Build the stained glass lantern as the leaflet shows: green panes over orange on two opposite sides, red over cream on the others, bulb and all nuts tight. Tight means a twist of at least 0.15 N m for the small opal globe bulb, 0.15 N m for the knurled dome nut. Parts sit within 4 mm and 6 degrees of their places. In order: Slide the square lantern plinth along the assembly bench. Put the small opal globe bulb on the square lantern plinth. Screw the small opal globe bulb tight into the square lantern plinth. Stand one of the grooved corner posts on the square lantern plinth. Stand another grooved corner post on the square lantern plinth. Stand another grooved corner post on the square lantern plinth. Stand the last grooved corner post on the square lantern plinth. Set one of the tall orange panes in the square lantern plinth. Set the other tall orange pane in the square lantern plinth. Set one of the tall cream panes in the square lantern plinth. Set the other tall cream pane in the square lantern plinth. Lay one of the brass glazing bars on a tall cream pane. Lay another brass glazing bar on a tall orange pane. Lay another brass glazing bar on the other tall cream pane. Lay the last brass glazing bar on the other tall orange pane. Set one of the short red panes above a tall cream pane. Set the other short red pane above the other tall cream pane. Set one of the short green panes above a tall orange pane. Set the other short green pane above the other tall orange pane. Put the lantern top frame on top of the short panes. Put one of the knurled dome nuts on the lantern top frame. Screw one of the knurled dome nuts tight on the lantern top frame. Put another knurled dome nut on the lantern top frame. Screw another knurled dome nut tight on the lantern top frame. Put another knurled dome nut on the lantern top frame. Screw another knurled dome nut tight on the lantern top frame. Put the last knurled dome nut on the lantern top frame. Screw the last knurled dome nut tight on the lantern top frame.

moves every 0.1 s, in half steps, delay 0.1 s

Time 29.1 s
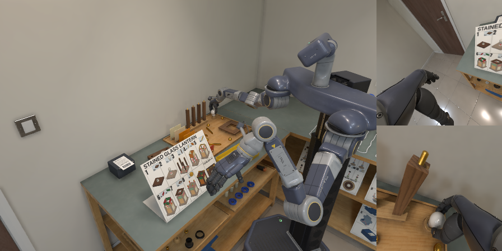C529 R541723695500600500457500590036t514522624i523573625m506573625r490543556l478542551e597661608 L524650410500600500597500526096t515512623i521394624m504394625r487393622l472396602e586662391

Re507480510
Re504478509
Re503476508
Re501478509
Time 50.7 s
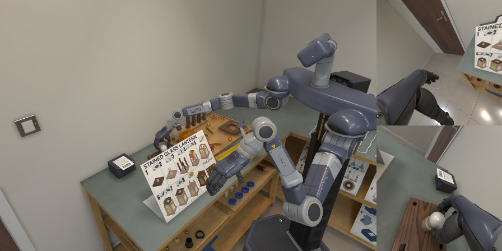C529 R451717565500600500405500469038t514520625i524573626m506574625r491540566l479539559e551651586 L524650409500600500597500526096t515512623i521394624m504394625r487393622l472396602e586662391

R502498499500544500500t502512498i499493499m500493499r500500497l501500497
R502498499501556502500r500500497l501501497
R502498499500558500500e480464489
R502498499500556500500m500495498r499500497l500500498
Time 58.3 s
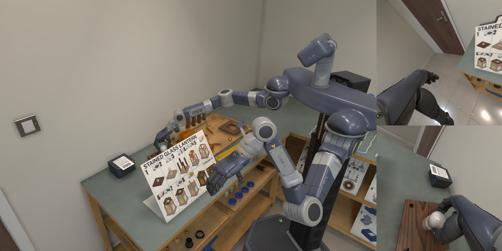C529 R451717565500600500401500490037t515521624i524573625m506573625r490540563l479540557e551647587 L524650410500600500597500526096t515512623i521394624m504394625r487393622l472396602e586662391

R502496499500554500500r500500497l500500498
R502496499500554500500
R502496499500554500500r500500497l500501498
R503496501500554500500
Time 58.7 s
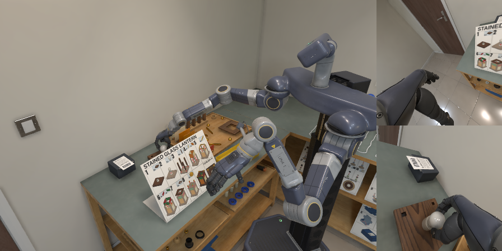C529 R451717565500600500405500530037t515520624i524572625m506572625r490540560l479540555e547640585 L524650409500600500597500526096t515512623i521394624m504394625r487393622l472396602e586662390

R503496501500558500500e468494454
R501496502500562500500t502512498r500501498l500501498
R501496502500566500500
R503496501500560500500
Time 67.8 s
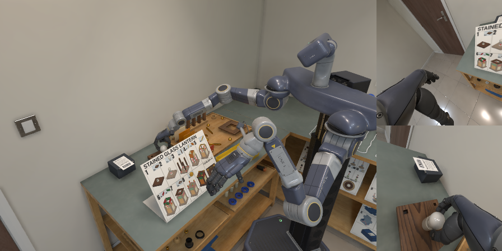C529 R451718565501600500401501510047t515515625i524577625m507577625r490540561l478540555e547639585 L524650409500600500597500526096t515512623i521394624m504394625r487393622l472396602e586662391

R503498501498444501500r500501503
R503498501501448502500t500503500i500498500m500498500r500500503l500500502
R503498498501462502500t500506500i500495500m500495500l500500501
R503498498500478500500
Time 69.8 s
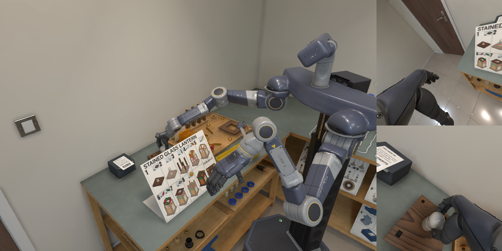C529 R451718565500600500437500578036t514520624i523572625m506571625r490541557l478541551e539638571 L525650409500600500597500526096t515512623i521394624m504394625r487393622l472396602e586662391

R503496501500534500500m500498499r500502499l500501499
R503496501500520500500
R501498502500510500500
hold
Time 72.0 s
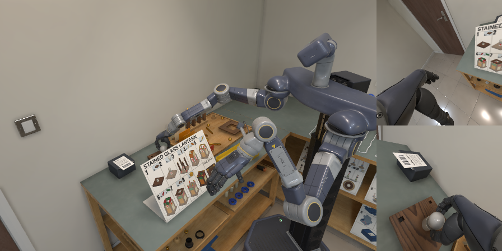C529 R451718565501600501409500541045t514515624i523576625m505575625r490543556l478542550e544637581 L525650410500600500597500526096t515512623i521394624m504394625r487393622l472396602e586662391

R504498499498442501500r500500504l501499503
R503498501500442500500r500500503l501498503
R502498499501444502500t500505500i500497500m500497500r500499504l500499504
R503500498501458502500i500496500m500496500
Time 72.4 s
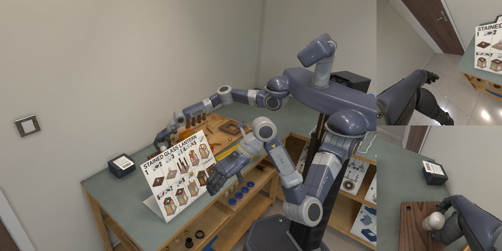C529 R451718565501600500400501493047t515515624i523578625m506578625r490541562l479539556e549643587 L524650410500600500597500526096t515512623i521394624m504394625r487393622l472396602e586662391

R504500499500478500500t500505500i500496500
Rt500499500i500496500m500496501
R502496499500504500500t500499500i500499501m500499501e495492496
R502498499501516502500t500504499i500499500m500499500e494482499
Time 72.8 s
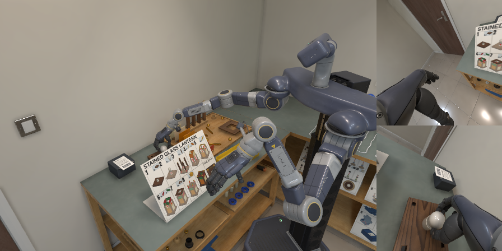C529 R451718565500600500404500474040t515519624i523574625m506574625r490540566l478539559e550648586 L524650410500600500597500526096t515512623i521394624m504394625r487393622l472396602e586662391

R503498501501528502500t500510499i500497500m500498499r500500497l501501498
R504498499500542500500t501512498i500496499m500496498
R502498499500554500500t501509499m500497499r500500497l501501497
R502498499500558500500t502510499i499493499m500495499r500500497e479480480
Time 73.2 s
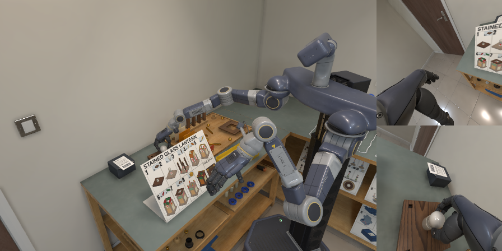C529 R451718565500600500400500494037t514521624i524574626m506573625r490540564l479540558e549642587 L525650410500600500597500526096t515512623i521394624m504394625r487393622l472396602e586662391

R502496499500558500500m500495499r500500497l500500498
R502496499500556500500t502511498r500500497l500500498
R502498499500558500500r500500497l500500498
R502498499500564500500t502512498l500501498
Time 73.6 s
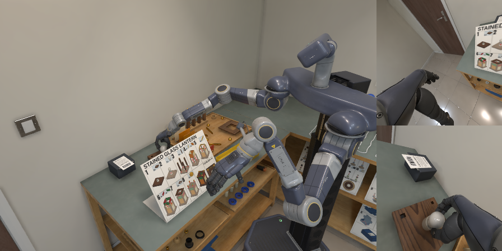C529 R451718565500600500407500536036t514520624i524572626m506572625r490540561l479540555e545638582 L524650409500600500597500526096t515512623i521394624m504394625r487393622l472396602e586662390

R502498499500568500500t503512498r500501498l500501498e463504436
R503498501500562500500
R503498501500552500500r500501498l500501498
R503498501500536500500
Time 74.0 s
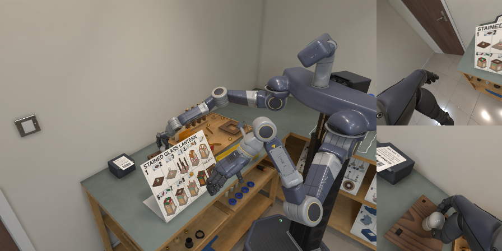C529 R451718565500600500430500571036t514520624i524572626m506571625r490540558l478541553e539639571 L525650409500600500597500526096t515512623i521394624m504394625r487393622l472396602e586662391

R501498502500522500500
Rr499502499
hold
hold
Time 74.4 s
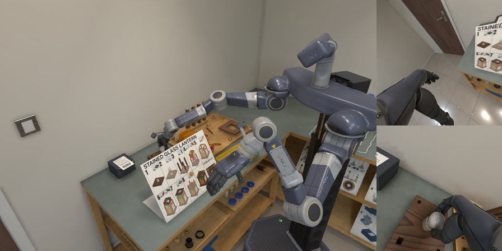C529 R451718565500600500449500586036t514520624i524572625m506571625r490541556l478542551e537641565 L525650409500600500597500526096t515512623i521394624m504394625r487393622l472396602e586662391

R503498501
hold
Rt504513498
hold
Rt503509498i499496499m500498499
R500498500500496500500t500503500i500499500m500499500
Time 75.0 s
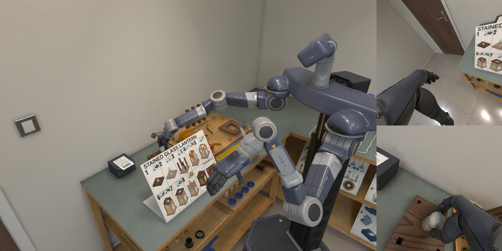C529 R451718565500600500449500586036t515520624i524572626m506571625r490543556l478542551e537641565 L524650409500600500597500526096t515512623i521394624m504394625r487393622l472396602e586662390

R500498500500490500500t499499500i500501500m500501500
R502498499500476500500t500498500i500503500m500503500
R503498501500460500500t500497500i500504500m500504500
R503498501500442500500t500497500i500505500m500504500
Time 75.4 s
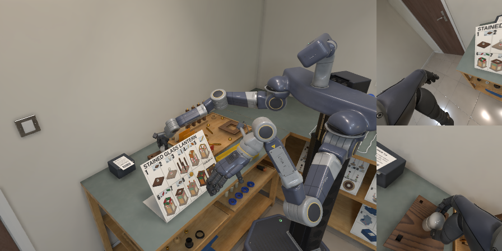C529 R451718565500600500438500578041t514517625i524574626m506573625r490543556l478542551e538640568 L524650409500600500597500526096t515512623i521394624m504394625r487393622l472396602e586662391

R503498501498428501500t500497500i500503500e533494562
R503498501498428501500t500499500i500502500m500502500r500500503l501498502
R504498499498434501500t501500500r500499504l500499503
R503500498498438501500r500498507l501498506
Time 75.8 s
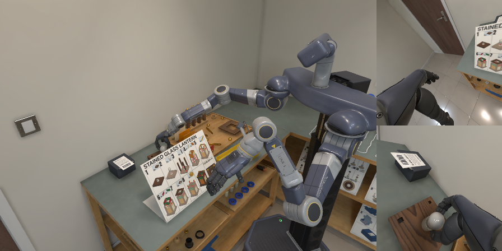C529 R451718565500600500407500538048t514515625i524578626m506577625r490542558l478541552e544639581 L525650410500600500597500526096t515512623i521394624m504394625r487393622l472396602e586662391

R502498499500438500500t501501500e522522521
R502498499500440500500r500501503l500500502
R502498499500446500500t500506500i500495500m500495500r500500503l500500503
R503498501500460500500
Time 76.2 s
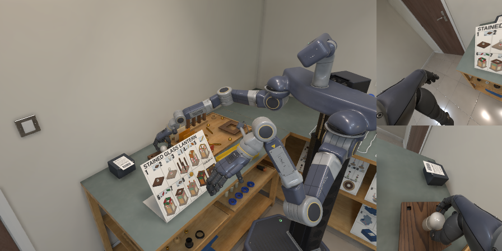C529 R450718565500600500400500493047t515516625i524578626m506577625r490541563l478540557e549644587 L524650409500600500597500526096t515512623i521394624m504394625r487393622l472396602e586662391

R504498499499478503500t500505500i500495500
Rt500502500i500499500m500501500
R502498499500506500500t500506499i499498500m500499500r500500499l501500499
R502498499502520499500t500510498i499496499m500497499r500500497l501500497
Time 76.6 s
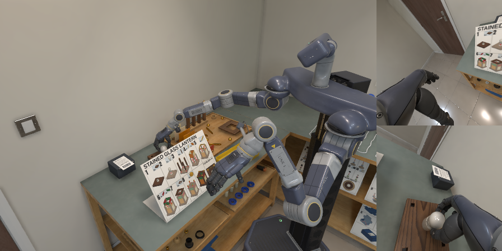C529 R451718565499600500402499480039t515519625i524573626m506574625r490541566l478539560e551648587 L524650410500600500597500526096t515512623i521394624m504394625r487393622l472396602e586662391

R502498499500532500500t501511498i499495499m500495499e488470496
R502498499500544500500t501512498i499493499m500494499r500500497l501500497
R502496499500550500500t502512498r500500497l501500498
R502496499500550500500l500500498
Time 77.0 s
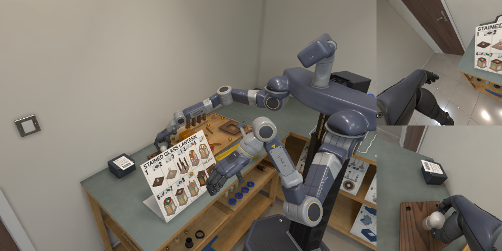C529 R451718565500600500400500506037t514520624i523572625m506572625r490541562l479539556e549642587 L524650410500600500597500526096t515512623i521394624m504394625r487393622l472396602e586662390

R502498499500550500500r500500497l500500498
R502498499500548500500l500500498
R502498499500550500500
R503498501500554500500m500496499r500501498l500501498e472494456
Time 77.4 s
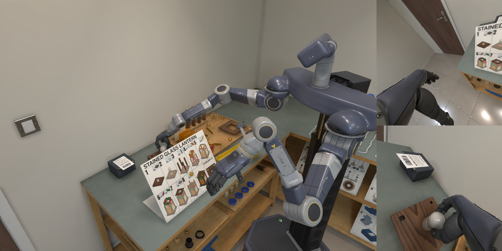C529 R451718565500600500409500542037t514520625i523572626m506571625r490540559l479539554e545638582 L524650409500600500597500526096t515512623i521394624m504394625r487393622l472396602e586662391

R503498501500558500500
R502498499500558500500
R503498501502552499500i500495499r500501498l500501499
R503498501502534499500
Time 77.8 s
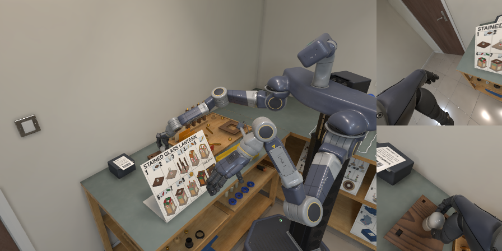C529 R451718565500600500431500572037t514520624i523572626m506571625r490541557l478540552e539638572 L524650409500600500597500526096t515512623i521394624m504394625r487393622l472396602e586662391

R503498501500518500500
R501498502500508500500
Rt504513498r500501500l500501500
hold
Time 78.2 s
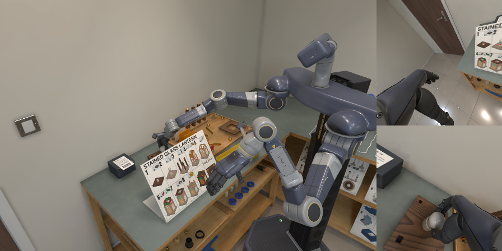C529 R451718565500600501444500583037t514520624i524571625m506571625r490542556l478541551e537640567 L525650409500600500597500526096t515512623i521394624m504394625r487393622l472396602e586662390

hold
R503498501
hold
hold
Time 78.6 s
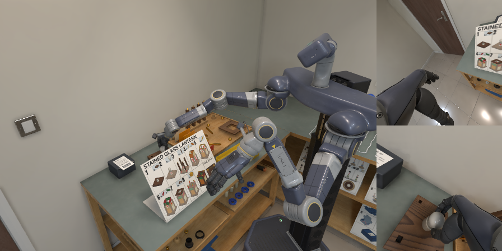C529 R451718565500600501444499583037t514520625i524572626m506571625r490543556l478542551e537640566 L524650409500600500597500526096t515512623i521394624m504394625r487393622l472396602e586662391

hold
R501498502498496501500t503510498i499496499m500497499
R501498502498490501500t501504500i500498500m500499500
R500498500499476498500t500499500i500501500m500501500
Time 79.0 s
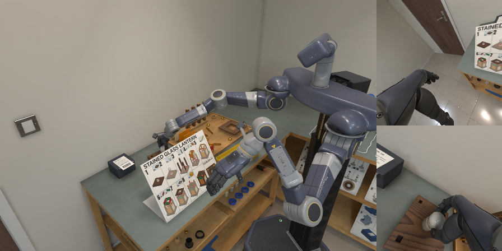C529 R451718565500600500443500582037t515520625i524572625m506571625r490543556l478542551e537640567 L524650409500600500597500526096t515512623i521394624m504394625r487393622l472396602e586662391

R500498500499460498500t500498500i500502500m500502500
R503498501498446501500t500497500i500504500m500504500
R506498501498438501500t500496500i500505500m500505500e526494552
R504498499500440500500t500497500r500499504l500500502
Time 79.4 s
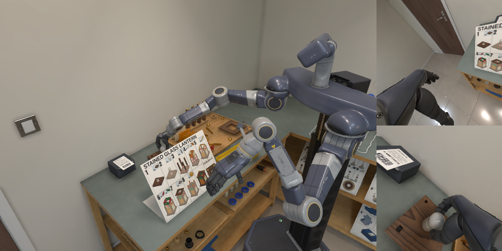C529 R451718565500600500419500558043t515516625i524575626m506574625r490543556l478542551e541639576 L524650409500600500597500526096t515512623i521394624m504394625r487393622l472396602e586662390

R503498501500444500500t500499500l501498505
R503500498497446499500t500501500m500501500r500497504l501496504
R503500498498448501500r500499505l501498505
R503498501501448502500r500499505l500500503
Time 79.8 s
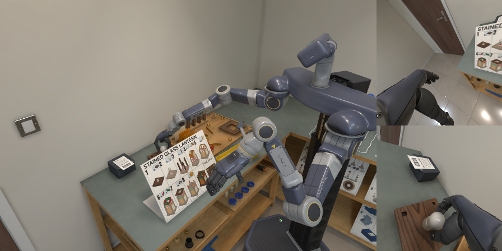C529 R451718565501600500402501519047t515515625i524577626m506577625r490540561l479539556e547640584 L524650409500600500597500526096t515512623i521394624m504394625r487393622l472396602e586662391

R503498501500448500500t500505500i500495500m500496500r500500505l500500504
R503498501500460500500t500506500m500495500e504524499
R504498499500474500500i500494500m500495500
R502496499500490500500t500505500i500494500m500495500
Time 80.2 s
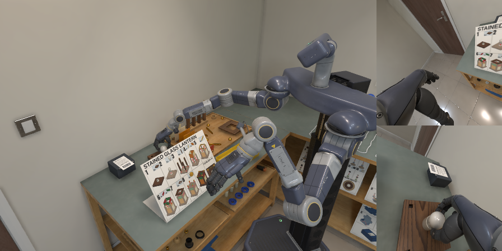C529 R451718565501600500401501489041t515519625i524574626m506574625r490540566l478539560e550646587 L524650410500600500597500526096t515512623i521394624m504394625r487393622l472396602e586662391

R502498499500506500500t500503499i500498499m500499499
R503498498500520500500t501510498i499495499m500497499r500500498l501500498
R503498498500532500500t502517496i499493498m500495498r500500497l501500497
R502496499501540502500t502518496i499491498m500493498e489470491
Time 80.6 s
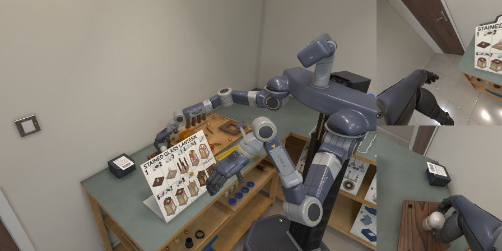C529 R451718565501600500400501491037t514520624i524572625m506572625r490540566l479539560e550645587 L524650410500600500597500526096t515512623i521394624m504394625r487393622l472396602e586662390

R502496499501542502500t503518496i499490498m500492498r500500497l501500497
R502496499500544500500r500500497
R502496499500544500500l501500497e476480473
R502496499500542500500r500500497
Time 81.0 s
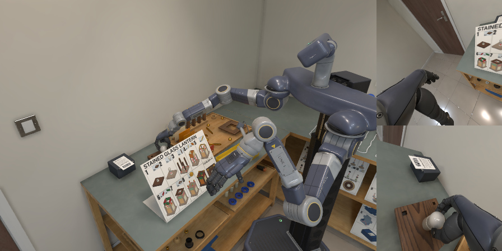C529 R451718565500600500402500522035t514521624i524572625m506571625r491540562l480539556e547640585 L524650410500600500597500526096t515512623i521394624m504394625r487393622l472396602e586662391

R502496499500544500500l500500498
R502496499500550500500r500500497l500500498
R502496499500556500500
R502496499500558500500
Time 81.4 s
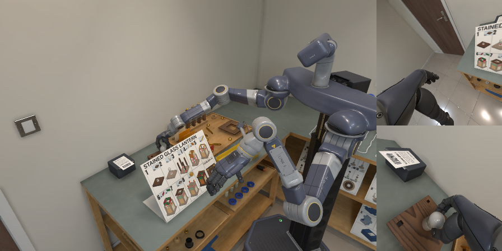C529 R451718565500600499419501558035t514521624i524571625m506571625r491540559l479539553e543638578 L524650410500600500597500526096t515512623i521394624m504394625r487393622l472396602e586662391

R502496499500556500500r499501499l500501499
R500496500502554499500e472512427
R500496500502548499500
R502496499501530502500t505519496r500501499l500501499
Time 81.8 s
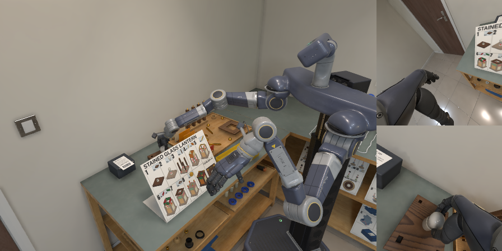C529 R451718565500600500449501586035t513520624i524571625m506570625r490540557l479540552e537640566 L525650409500600500597500526096t515512623i521394624m504394625r487393622l472396602e586662391

hold
R501496502
Rr500502499l500501500
R503498501
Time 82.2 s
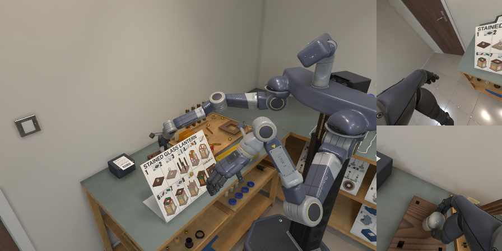C529 R451718565500600500456500590035t514520624i524571625m506570625r490541557l479541551e536641561 L525650410500600500597500526096t515512623i521394624m504394625r487393622l472396602e586662391

hold
hold
hold
R500496500500496500500t505516497i499493499m500495499
R500496500500492500500t502507499i499497499m500498499
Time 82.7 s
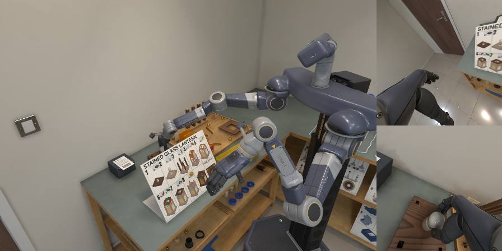C529 R451718565500600500457500590035t514520624i524571625m506570625r490543556l478542551e536641561 L524650409500600500597500526096t515512623i521394624m504394625r487393622l472396602e586662391

R500496500500482500500t500499500i500501500m500501500
R500496500500470500500t499498500i500502500m500502500
R500496500499450498500t500497500i500503500m500503500
R503498501499434498500t500497500i500504500m500504500e529484563
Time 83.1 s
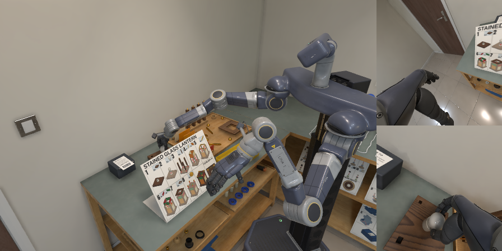C529 R451718565500600500445500583039t515518625i524572625m506572625r490543556l478542551e537640566 L524650409500600500597500526096t515512623i521394624m504394625r487393622l472396602e586662391

R506498501498432501500t500497500i500504500m500505500r500500503l500498502
R504498499498434501500i500503500r500499504l501497503
R503498498500436500500t501500500r500498507l500498505
R503498498500440500500
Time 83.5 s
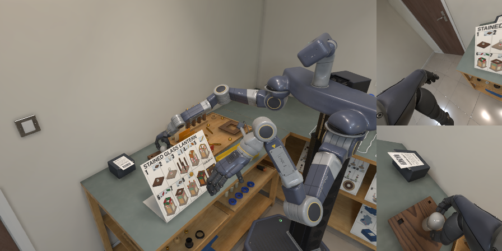C529 R451718565500600500409500541047t514515625i524577625m506577625r490542559l479539554e543638580 L525650410500600500597500526096t515512623i521394624m504394625r487393622l472396602e586662391

R503498501498442501500r499500503l500500502
R503498501498440501500t500501500r500500502l501500502e521526520
R503498501500440500500r500500502
R503496501500444500500t500505500i500496500m500496500r500499503l501500503
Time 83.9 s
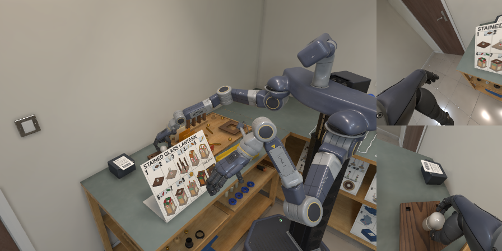C529 R451718565500600500400500497047t515516625i524577625m506578625r490541564l479539557e549642586 L524650409500600500597500526096t515512623i521394624m504394625r487393622l472396602e586662390

R504498499500460500500t500505500i500495500m500495500l500500502
R503500498501478502500t500505500i500495500m500495500
R503498498501494502500t500501500i500499500m500499500
R503498501500504500500t500504499i500499500m500499500r500500499
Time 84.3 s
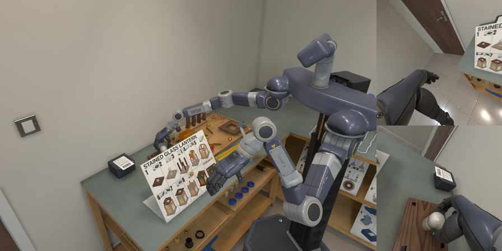C529 R451718565500600500404500472039t515519625i524573625m506573625r490540566l479539559e550648586 L524650410500600500597500526096t515512623i521394624m504394625r487393622l472396602e586662391

R503498501500516500500t500509498i499497499m500497499r500500497l500501498
R502498499500528500500t500511498i499495499m500495499l501500497
R502496499500542500500t501510498i499495499r500500497l501501497e488464496
R502496499500552500500t502511498i499494499m500495499r500500497l501501498
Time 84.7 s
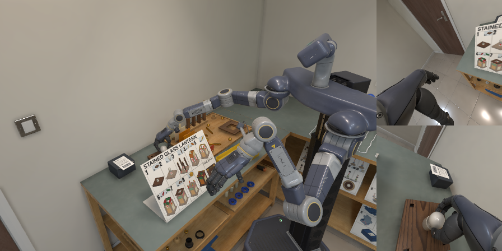C529 R451718565500600500401500484037t514521624i524573625m506573625r490540564l479539558e550647587 L524650410500600500597500526096t515512623i521394624m504394625r487393622l472396602e586662390

R502496499501558502500r500500497l501500498
R502496499500560500500i499494499r500500497l500500498
R502496499500560500500r500500497l500500498
R503498501500560500500e468490457
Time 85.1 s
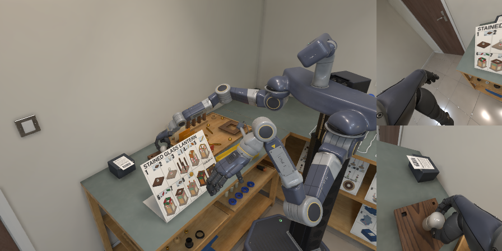C529 R451718565500600500405501530036t515521624i524572625m506572625r490540560l479540554e546638584 L524650409500600500597500526096t515512623i521394624m504394625r487393622l472396602e586662391

R503498501500566500500t502512498r500501497l500501498
R501496502500572500500
R500496500500566500500
R503498501500554500500r500501499l500501499
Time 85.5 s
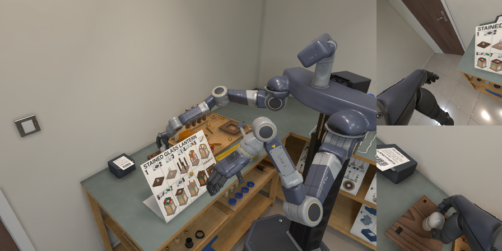C529 R451718565500600500426500568036t515520624i524572625m506571625r490541558l479541552e540638574 L525650409500600500597500526096t515512623i521394624m504394625r487393622l472396602e586662390

R503498501500538500500
R503496501500522500500
R503496501500510500500t504512498r499501499l500500499
hold
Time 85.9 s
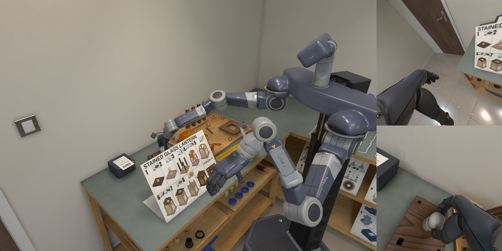C529 R451718565500600500450500586036t513520624i524572625m506572625r490542557l478542551e536640565 L524650409500600500597500526096t515512623i521394624m504394625r487393622l472396602e586662390

hold
R504498502499498498500t503508499i500497500m500497499r500501500e498496494
R504498502499492498500t501502500i500499500m500499500r501500500
R503496501500478500500t500499500i500501500m500501500
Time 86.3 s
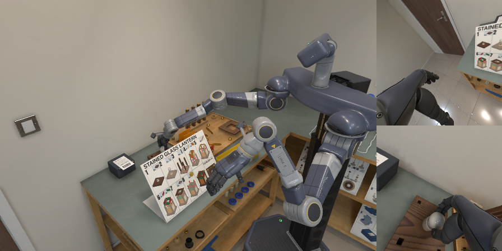C529 R451718565500600500449500586037t513520624i524572625m506572625r490542556l478542551e536640564 L524650409500600500597500526096t515512623i521394624m504394625r487393622l472396602e586662391

R503498501500464500500t499498500i500503500m500503500r500499500
R503498501500442500500t499497500i500504500m500504500
R504500502500424500500t499497500i500504500m500504500e533490565
R504500499497422499500
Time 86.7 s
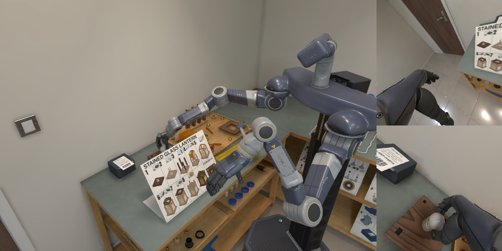C529 R451718565500600501422500563044t513517624i524575625m506575625r490542556l478542551e540638573 L524650409500600500597500526096t515512623i521394624m504394625r487393622l472396602e586662390

R503498498497428499500t500499500m500502500r500500503l500499501
R503500498500432500500t501500500i500501500r500499503l501498505
R503500498500436500500t502500500r500499507l501499504
R502498499498438501500l500499503
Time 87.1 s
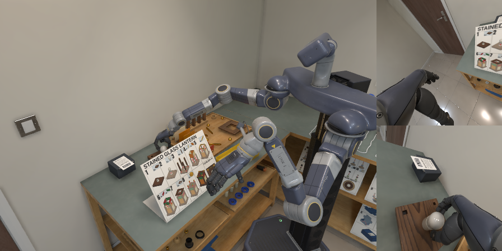C529 R451718565501600501401501513047t513515624i524577625m506578625r490541559l478540554e547639584 L524650410500600500597500526096t515512623i521394624m504394625r487393622l472396602e586662391

R503496501498442501500t501504500i500497500m500497500r500500506l500499505e511536505
R503498501499458503500t500506500i500495500m500495500
R504498499501476502500t500505500i500495500m500495500
R504498499500492500500t500501500i500495500m500495500
